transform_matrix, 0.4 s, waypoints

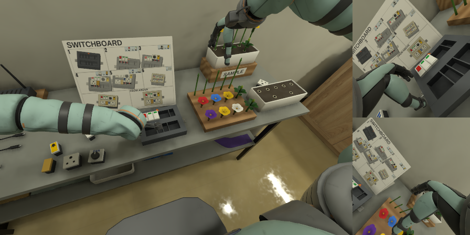R 486 -278 327, 0 0 -100, 100 0 0, 81, tips 13 -10 103, 18 89 104, 3 90 105. L 476 1 69, 5 0 -100, -100 1 -5, 58, tips 13 -4 105, 18 -75 106, 4 -74 106. Base. Camera 137 -27 552, 56 -21 -80, -30 -95 4
right matrix: 0.000 1.000 -0.001 0.486 1.000 0.000 0.002 -0.278 0.002 -0.001 -1.000 0.327; gripper: 0.081; thumb: 0.013 -0.010 0.103; index: 0.018 0.089 0.104; middle: 0.003 0.090 0.105
left matrix: -0.005 -0.999 0.051 0.476 -1.000 0.005 0.000 0.001 0.000 -0.051 -0.999 0.069; gripper: 0.058; thumb: 0.013 -0.004 0.105; index: 0.018 -0.075 0.106; middle: 0.004 -0.074 0.106
base: 0.000 0.000 0.000

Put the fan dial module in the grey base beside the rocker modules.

right matrix: 0.000 1.000 -0.002 0.486 1.000 0.000 0.002 -0.277 0.002 -0.002 -1.000 0.326
left matrix: -0.139 -0.990 0.003 0.423 -0.990 0.139 -0.004 0.150 0.004 -0.004 -1.000 0.072; gripper: 0.057
